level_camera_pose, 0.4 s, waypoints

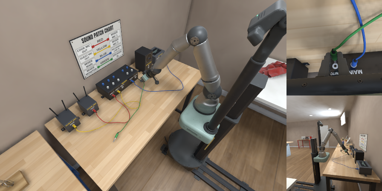R -3 827 920, -45 82 36, -63 0 -77, 12. Base. Camera 878, 1 74 67, 100 -1 0
R499707480455582536437500423012 B500500500

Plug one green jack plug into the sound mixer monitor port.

R499707480455582536437500422000
